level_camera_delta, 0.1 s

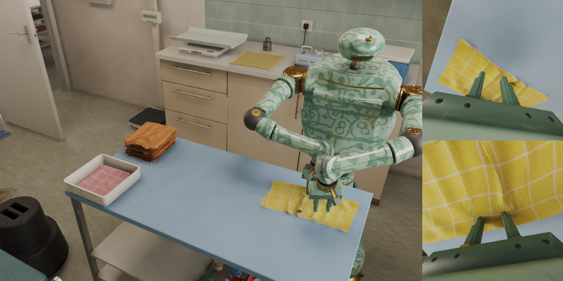R 408 987 1179, 0 100 0, -87 0 49, 40. L 391 929 1025, 5 99 14, -100 4 8, 34. Base. Camera 1001, -1 52 85, 100 2 0

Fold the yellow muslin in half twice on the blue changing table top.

R500501500500500500500 L526496495496482498502 B500500500
